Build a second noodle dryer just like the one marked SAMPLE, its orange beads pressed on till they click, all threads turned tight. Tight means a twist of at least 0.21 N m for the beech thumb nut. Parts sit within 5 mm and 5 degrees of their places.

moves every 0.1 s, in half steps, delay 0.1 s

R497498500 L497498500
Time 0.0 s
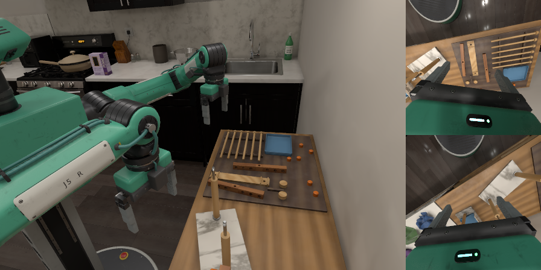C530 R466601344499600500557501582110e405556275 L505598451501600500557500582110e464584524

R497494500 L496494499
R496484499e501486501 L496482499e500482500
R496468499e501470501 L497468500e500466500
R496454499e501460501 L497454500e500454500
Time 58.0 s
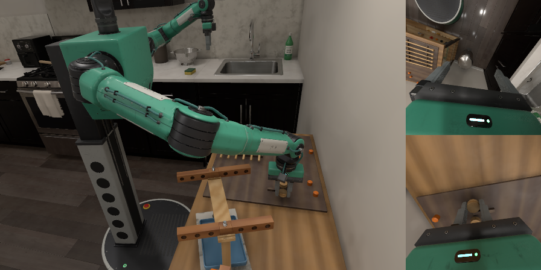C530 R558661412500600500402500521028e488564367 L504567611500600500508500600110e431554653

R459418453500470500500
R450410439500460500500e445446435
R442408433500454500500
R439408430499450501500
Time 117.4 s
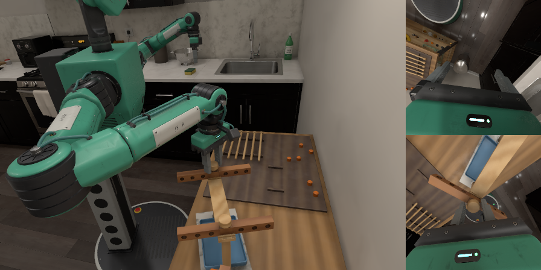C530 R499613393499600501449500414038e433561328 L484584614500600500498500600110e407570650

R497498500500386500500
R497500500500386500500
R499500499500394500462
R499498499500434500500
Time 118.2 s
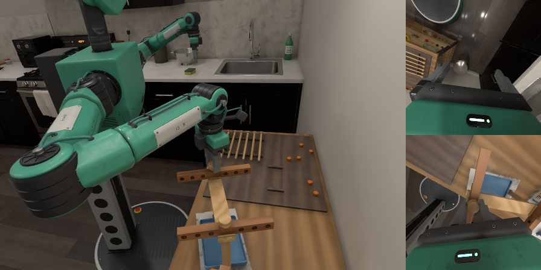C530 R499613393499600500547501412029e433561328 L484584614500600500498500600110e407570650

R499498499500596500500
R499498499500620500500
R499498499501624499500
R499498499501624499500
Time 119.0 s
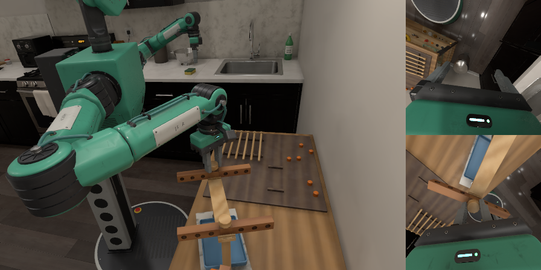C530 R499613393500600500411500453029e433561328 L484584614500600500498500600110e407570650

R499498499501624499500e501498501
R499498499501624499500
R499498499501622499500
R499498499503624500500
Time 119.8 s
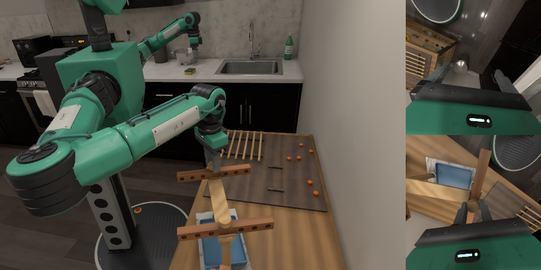C530 R499613393500600500474500596029e433560328 L484584614500600500498500600110e407570650

R499498499501624499500
R499498499501624499500e503496503
R499498499503624500500
R499498499503624500500
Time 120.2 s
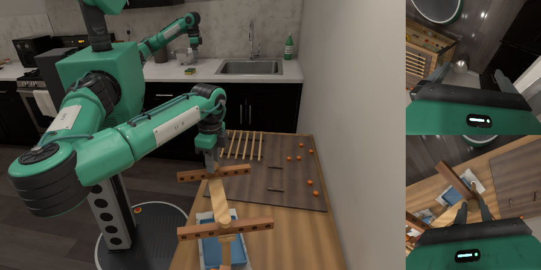C530 R499613393500600499559501581029e433560328 L484585614500600500498500600110e407570650

R499498499501622499500
R499498499500622500500e500492500
R499498499501614499500
R499498499501574499500
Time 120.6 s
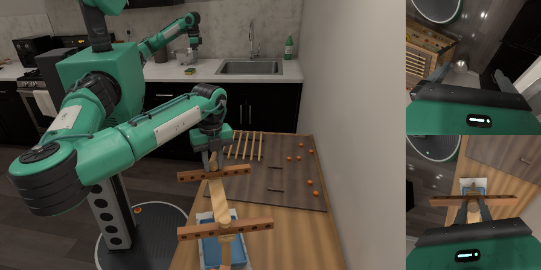C530 R499613393499600499599501515029e433560328 L484584614500600500498500600110e407570650

R499498499500530500500
hold
hold
R499498499500500500510
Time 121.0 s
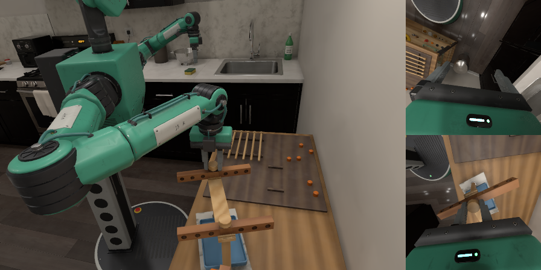C530 R499613393499600500598501482029e433560328 L484584614500600500498500600110e407570650

R499498499500500500509
hold
hold
R497500500500490500500
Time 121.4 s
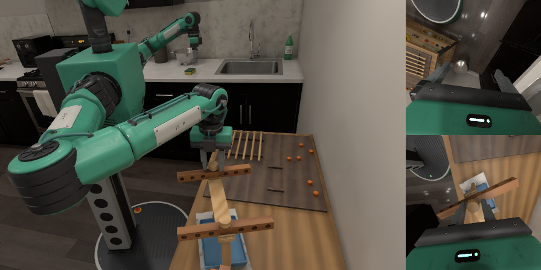C530 R499613393499600500598501482038e433560328 L484584614500600500498500600110e407570650

R497500500499450499500
R499498499499406499500
R499498499500382500500
R499498499500376500500
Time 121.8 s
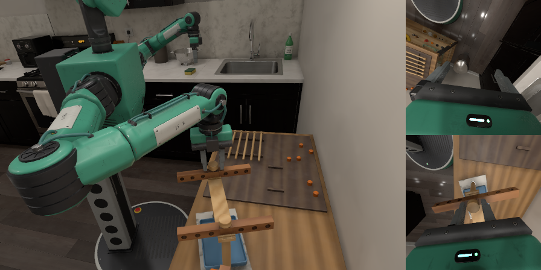C530 R499613393500600499599500516038e433560328 L484584614500600500498500600110e407570650

R497500500500376500500e500496500
R497500500500376500500
R497498500499376499500
R497498500499378499500
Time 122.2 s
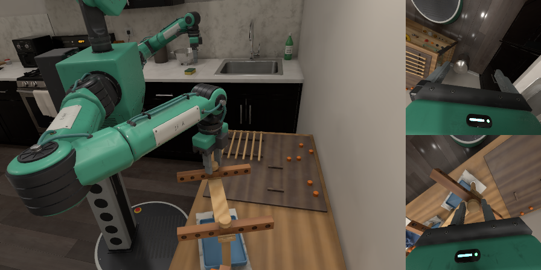C530 R499613393500600500548500588038e433560328 L484584614500600500498500600110e407570650

R499498499499378501500
R499500499499378501500e500494500
R497500500499376499500
R497496500499376499500
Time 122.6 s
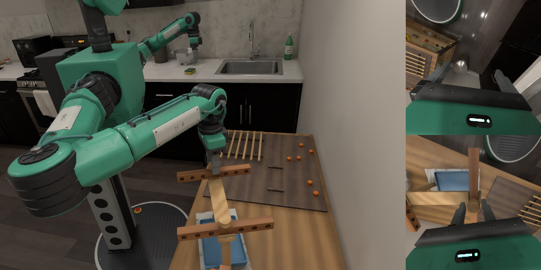C530 R499613393500600500452500588038e432560328 L484585614500600500498500600110e407570650

R497498500500378500500
R499500499500378500500
R499500499499378499500
R497498497499376499500e501496501
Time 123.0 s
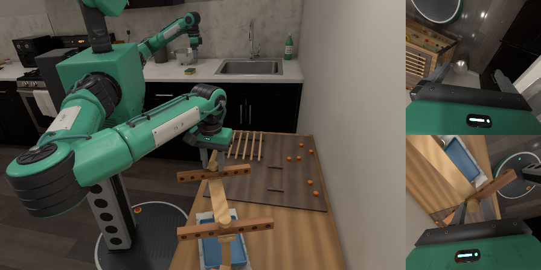C530 R499613393500600501402500517038e432561328 L484584614500600500498500600110e407570650

R497498500499376499500
R497498500499376499500
R497500500499378501500
R499498499499378501500
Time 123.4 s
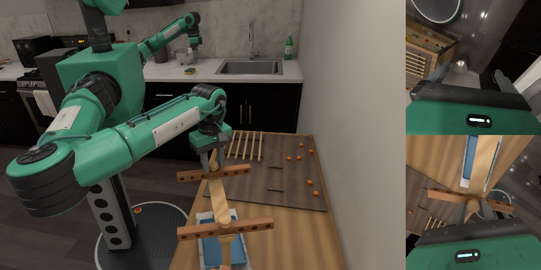C530 R498613393500600501425500433038e433561328 L484584614500600500498500600110e407570650

R499498499500378500500e500494500
R499498499501376499500
R497498500500376497500
R496500499499384499462
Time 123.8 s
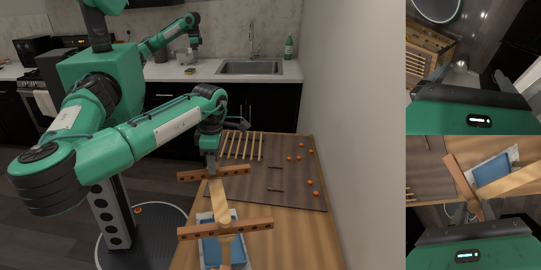C530 R499613393499600501494501400038e433560328 L484584614500600500498500600110e407570650

R499500499500428500500
R499498499500472500500
hold
R500498500500508500500
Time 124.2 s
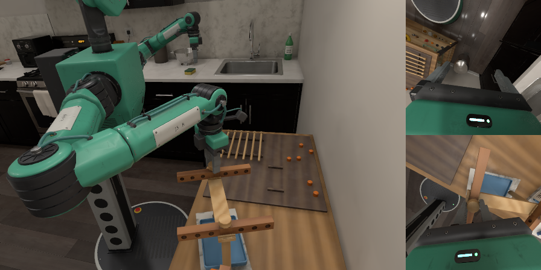C530 R498613393499600500547501412029e433561328 L484584614500600500498500600110e407570650

R500498500500550500500
R500498500500596500500
R500498500501620499500e499492501
R499498499501624499500
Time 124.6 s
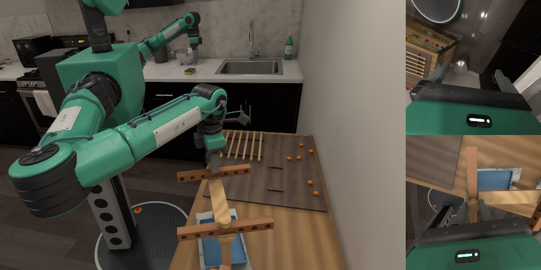C530 R498613393499600500504500400029e433560328 L484584614500600500498500600110e407570650

R499498499500624500500
R499498499500626500500
R499498499500624500500
R499498499501624499500
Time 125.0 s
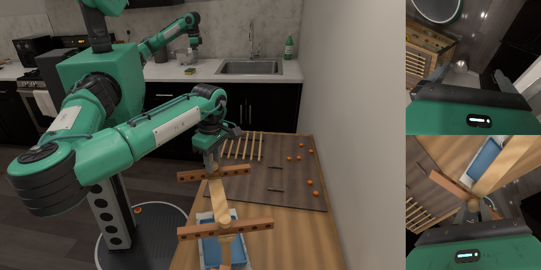C530 R498613393500600501424500435029e433561328 L484584614500600500498500600110e407570650

R499498499501624499500
R499498499500624500500e503496500
R499498499501624501500
R499498499503622500500
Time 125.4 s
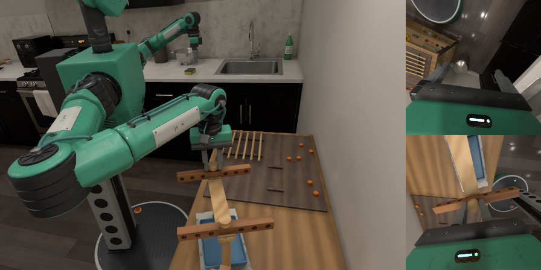C530 R499613393500600500402500519029e433561328 L484584614500600500498500600110e407570650

R499498499501624499500
R497498497500624500500e501494501
R497498497500624500500
R497498497500624500500
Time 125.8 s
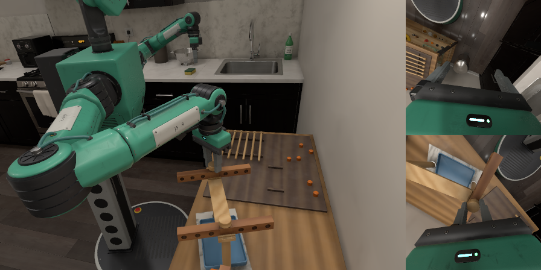C530 R499613393501600500444500583029e433560328 L484584614500600500498500600110e407570650

R497500497501622499500
R497500497503622500500
R496500499503624500500e503496503
R497498500501624501500
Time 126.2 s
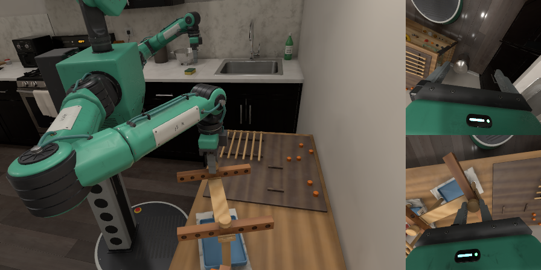C530 R499613393501600499529500596029e433561328 L484584615500600500498500600110e407570650

R497498500501624501500
R497498500501622499500
R497498500501622499500e501498501
R497498500501614499500
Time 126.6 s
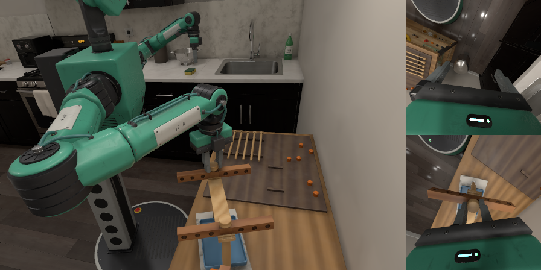C530 R499613393499600499593501537029e433560328 L484584614500600500498500600110e407570650

R497498500501574499500
hold
R499498499500506500500
hold
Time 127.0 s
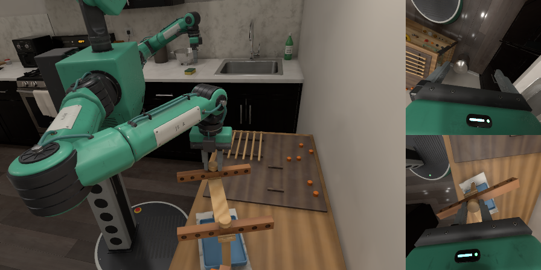C530 R498613393499600499599501483029e433560328 L484584614500600500498500600110e407570650

hold
R499498499500498500510
hold
hold
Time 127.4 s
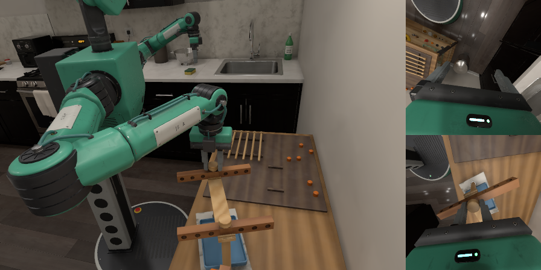C530 R499613393499600499598501482039e433560328 L484584614500600500498500600110e407570650

R497500500
R497500500500492500500
R497500500500452500500
R497498500500406500500
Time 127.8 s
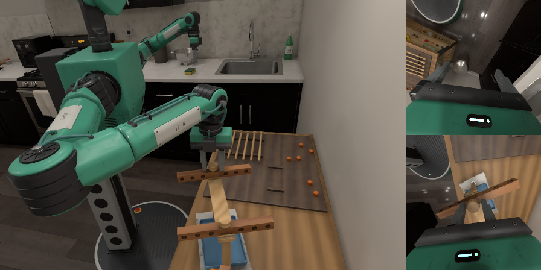C530 R499613393499600499599501488039e433560328 L484584614500600500498500600110e407570650

R499498499500382500500e501496501
R499498499500376500500
R499498499499378499500
R497500500499378499500
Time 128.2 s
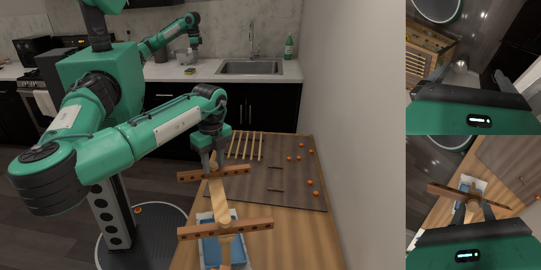C530 R499613393500600499567501575039e433560328 L484584614500600500498500600110e407570650

R497500500500378500500e500494503
R499500499500376500500
R499496499499376499500
R497498500497376500500
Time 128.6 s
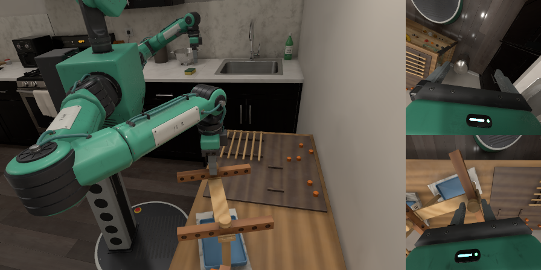C530 R499613393501600500494500600039e432560328 L484584614500600500498500600110e407570650

R497500500499378501500
R499500499500378500500
R499498499500378500500
R497498500499376499500e501492501
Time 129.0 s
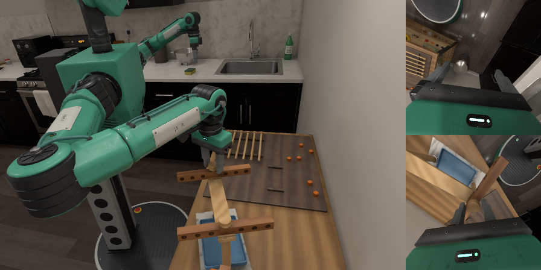C530 R499613393500600501413500549039e432561328 L484584614500600500498500600110e407570650

R497498500499376499500
R497498500499378499500
R497500500500378500500
R499498499500376500500
